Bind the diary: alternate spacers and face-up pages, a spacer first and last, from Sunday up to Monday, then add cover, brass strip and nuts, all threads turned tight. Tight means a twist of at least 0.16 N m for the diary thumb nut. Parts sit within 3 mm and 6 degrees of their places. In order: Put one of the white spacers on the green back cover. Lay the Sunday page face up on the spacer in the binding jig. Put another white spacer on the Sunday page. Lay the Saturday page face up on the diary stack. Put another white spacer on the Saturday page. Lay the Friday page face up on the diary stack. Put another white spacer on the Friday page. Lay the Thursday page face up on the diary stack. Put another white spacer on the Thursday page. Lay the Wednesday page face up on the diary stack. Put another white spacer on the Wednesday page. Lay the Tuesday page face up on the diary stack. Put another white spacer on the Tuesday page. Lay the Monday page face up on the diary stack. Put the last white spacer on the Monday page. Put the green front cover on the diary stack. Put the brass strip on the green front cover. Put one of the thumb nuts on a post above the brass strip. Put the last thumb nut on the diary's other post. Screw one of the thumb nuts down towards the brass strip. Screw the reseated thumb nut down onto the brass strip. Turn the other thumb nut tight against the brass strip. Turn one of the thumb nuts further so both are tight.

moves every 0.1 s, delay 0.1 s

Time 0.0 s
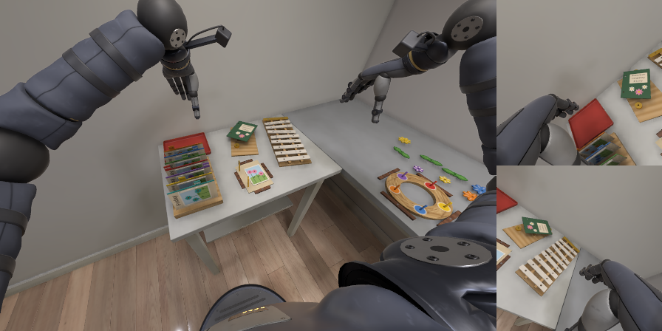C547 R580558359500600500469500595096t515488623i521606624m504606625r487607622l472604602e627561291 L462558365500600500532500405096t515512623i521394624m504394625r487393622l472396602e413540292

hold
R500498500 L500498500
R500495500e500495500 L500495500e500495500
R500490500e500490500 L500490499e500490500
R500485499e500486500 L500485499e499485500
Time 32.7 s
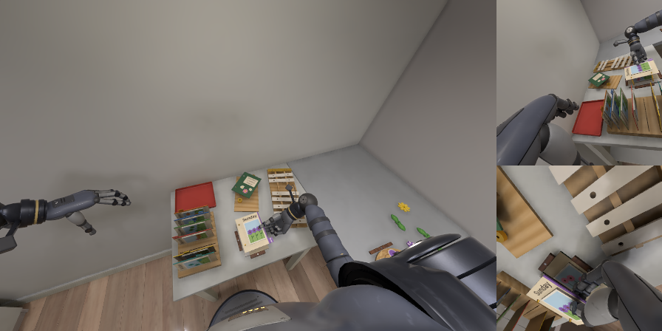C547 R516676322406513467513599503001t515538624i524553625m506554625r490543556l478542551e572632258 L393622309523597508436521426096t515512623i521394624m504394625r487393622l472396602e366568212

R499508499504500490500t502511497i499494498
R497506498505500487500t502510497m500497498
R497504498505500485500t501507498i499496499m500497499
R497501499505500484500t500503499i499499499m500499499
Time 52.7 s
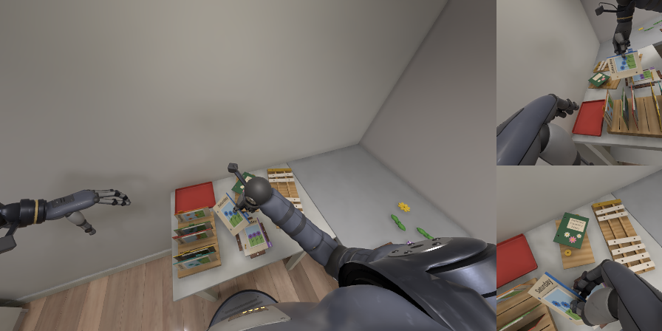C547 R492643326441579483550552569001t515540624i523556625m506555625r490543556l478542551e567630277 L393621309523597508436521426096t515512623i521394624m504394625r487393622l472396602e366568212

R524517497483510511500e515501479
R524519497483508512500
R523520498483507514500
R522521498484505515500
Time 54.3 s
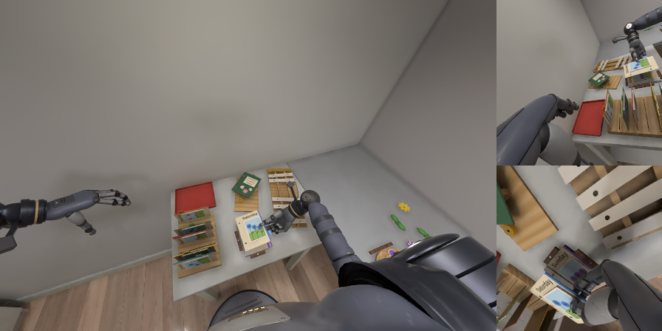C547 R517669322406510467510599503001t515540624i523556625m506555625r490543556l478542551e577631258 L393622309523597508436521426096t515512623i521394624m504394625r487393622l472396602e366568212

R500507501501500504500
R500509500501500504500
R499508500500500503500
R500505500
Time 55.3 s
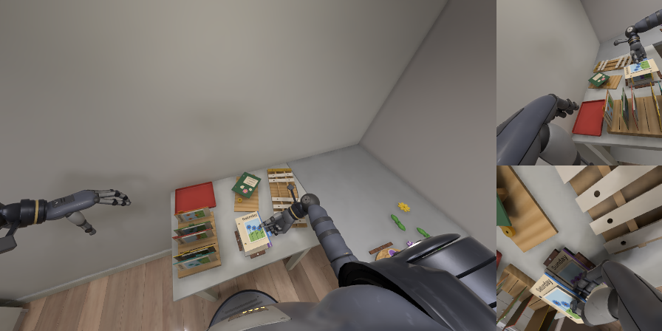C547 R516673322406505467504600504001t515540624i523556625m506555625r490543556l478542551e575631258 L393622309523597508436521426096t515512623i521394624m504394625r487393622l472396602e366568212

R499505500501500499500
R499506500
R500505499
hold
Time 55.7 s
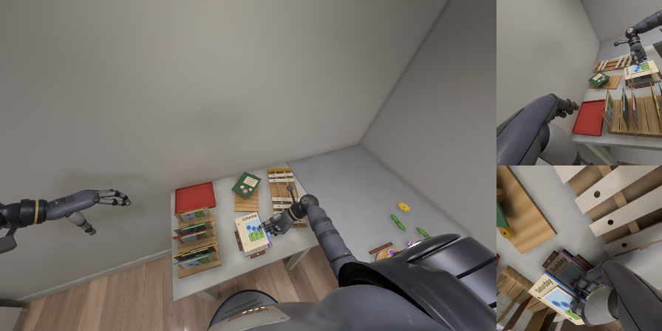C547 R516675322406507467505600505001t515540624i523556625m506555625r490543556l478542551e575631258 L393622309523597508436521426096t515512623i521394624m504394625r487393622l472396602e366568212

hold
Rt500517493
hold
R500501500t500515494i499493498m500492496
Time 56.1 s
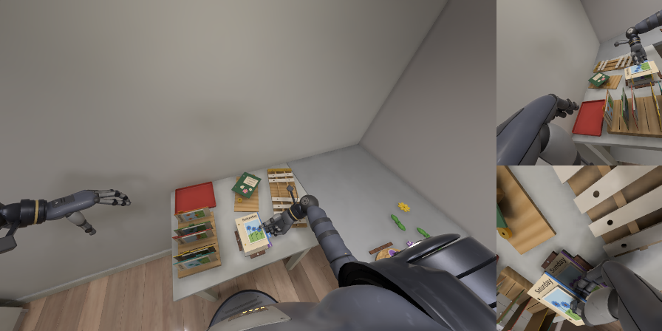C547 R516675322406507467505600505001t515540624i523556625m506555625r490543556l478542551e575631258 L393622309523597508436521426096t515512623i521394624m504394625r487393622l472396602e366568212

R500505500501500498500t500512496i499495499m500493497
R500509500502500495500t499510496m500494497
R500510500502500492500t499509497i499496499m499495498
R499509500503500490500t499506498i500497499m500496498
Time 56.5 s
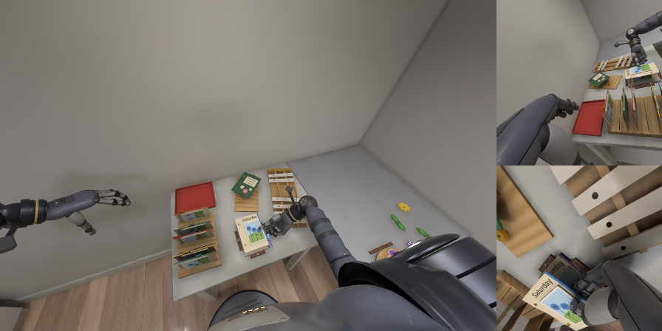C547 R516678322406512467510599507001t514539624i523555625m506555625r490543556l478542551e575631258 L393622309523597508436521426096t515512623i521394624m504394625r487393622l472396602e366568212

R498506499504500487500t500502499i500499499m500499499
R498503499505500484500t501500500i500501500m500501500
R499500499506500483500t500499500i500503500m500502500
R499498500506501483500t500497500i500504500m500503500
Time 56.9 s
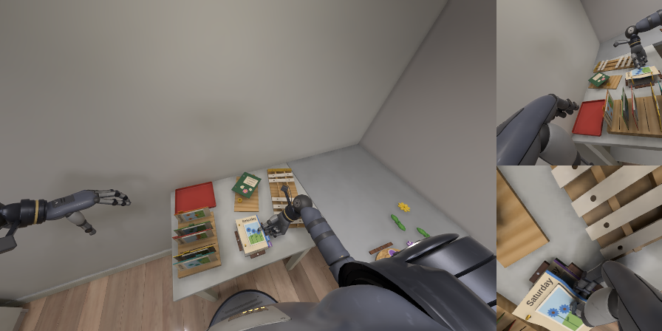C547 R516681322411533468530594513004t515538624i524557625m506557625r490543556l478542551e576631257 L393622309523597508436521426096t515512623i521394624m504394625r487393622l472396602e366568212

R498497500505501483500t500497500m500503500
R498498499505500483500
R499498500505500484500t500498500r500500503l501498502
R500498500505500485500r500499504l500499503
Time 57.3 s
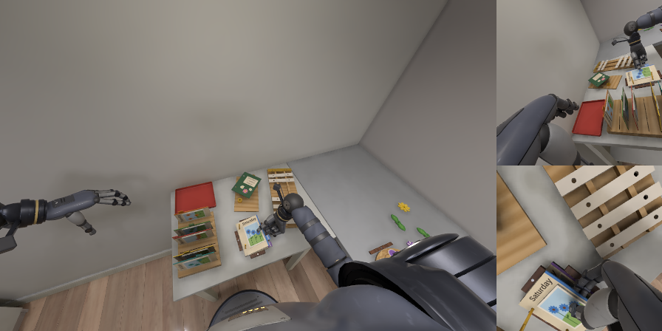C547 R516681322422556472553583520010t515535624i524560625m506560625r490543556l478542551e576631257 L393622309523597508436521426096t515512623i521394624m504394625r487393622l472396602e366568212

R503498502504501488500r501497505l501498506
R508499503503501490500r500498505
R510500503503500491500r500499505l500500503
R509500503502500493500t500499500r500501503l500500502
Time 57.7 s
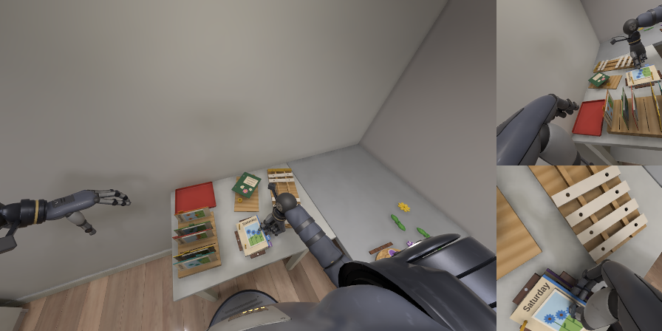C547 R518681323433571477567571524011t515534624i524560625m506560625r490540563l479539557e575631258 L393622309523597508436521426096t515512623i521394624m504394625r487393622l472396602e366568212

R505500502501500496500r500500502
R502500501r500500502
Rl501500501
hold
R502499500
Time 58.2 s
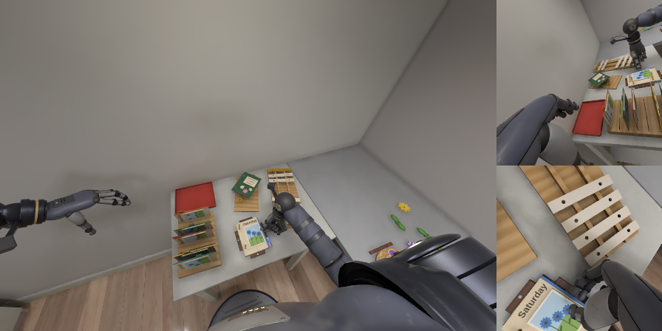C547 R520681324437574478570567525012t515533624i524560625m506560625r490540566l479539559e576631259 L393622309523597508436521426096t515512623i521394624m504394625r487393622l472396602e366568212

R508495502
R514490506501498500500t500496500i500505500m500505500
R518484512503492496500t500492500i500508500m500508500
R519481518506485492500
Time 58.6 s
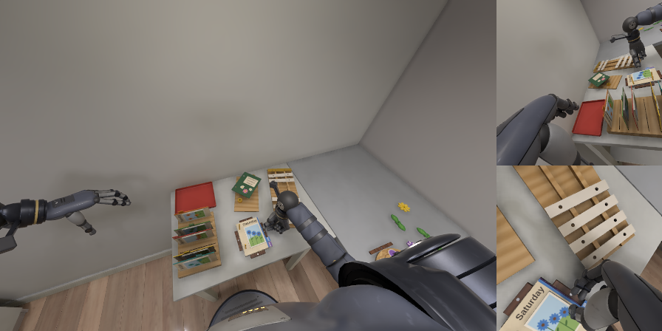C547 R523679325437575478570566526014t514532624i524561625m506561625r490540566l479539559e578631260 L393622309523597508436521426096t515512623i521394624m504394625r487393622l472396602e366568212

R517482522508480489500
R513485522509478487500
R511486521510477487500
R510487521510477488500
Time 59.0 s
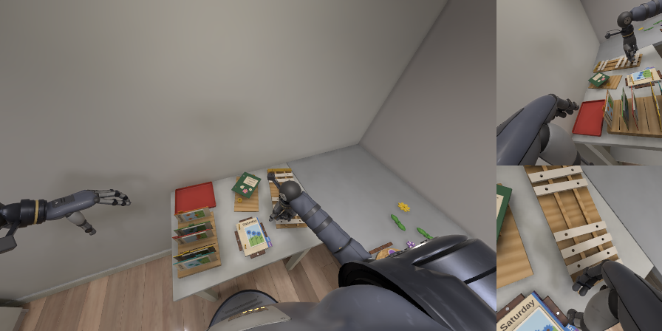C547 R531672333456586472569552551028t514525624i524568625m506568626r490540566l479539559e584627270 L393622309523597508436521426096t515512623i521394624m504394625r487393622l472396602e366568212

R512490523511477490500
R514494525512476491500
R516498527512476492500
R517502528512476493500
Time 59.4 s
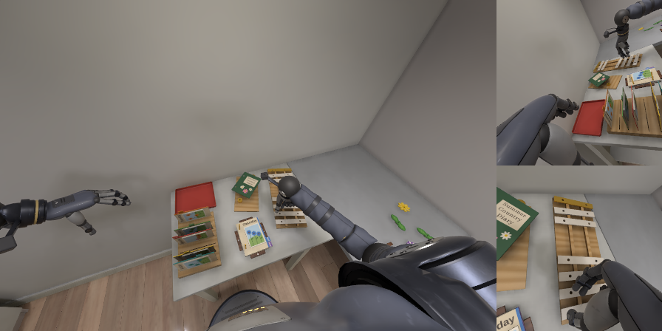C547 R537668343481595476552531580028t514525624i524568625m506568626r490540566l479539559e591621278 L393622309523597508436521426096t515512623i521394624m504394625r487393622l472396602e366568212

R519505530513476495500e525481506
R519507530514476496500
R518511528513478497500
R516516524511481497500
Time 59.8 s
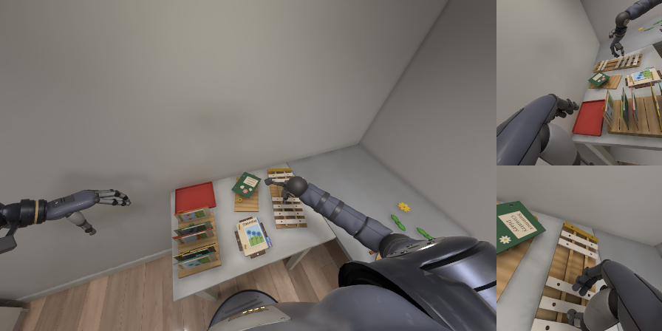C547 R546670357496599490522510597028t514525624i524568625m506568626r490540566l479539559e601614281 L393622309523597508436521426096t515512623i521394624m504394625r487393622l472396602e366568212

R509520514506489498500
R503520505503496500500
R499513500
hold
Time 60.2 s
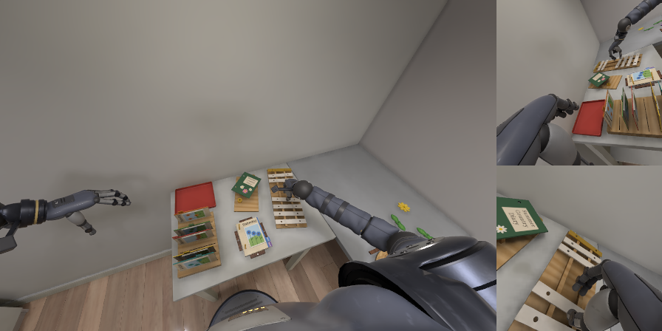C547 R550678364500600500503500600028t514525624i524568625m506568626r490540566l479539559e603612281 L393622309523597508436521426096t515512623i521394624m504394625r487393622l472396602e366568212

R500500499
hold
hold
hold
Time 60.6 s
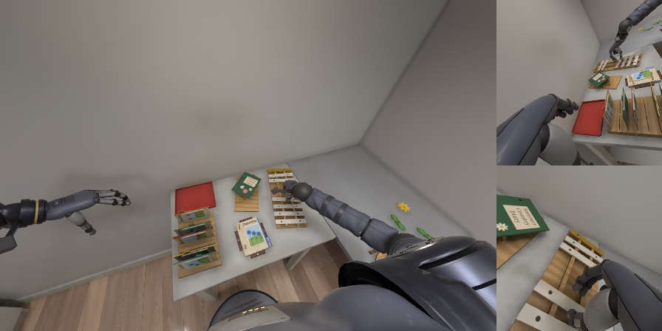C547 R550679364499600500504500600028t514525624i524568625m506568626r490540566l479539559e603613280 L393622309523597508436521426096t515512623i521394624m504394625r487393622l472396602e366568212

R500507500499500499500
R500513500
R500515500
R500513500
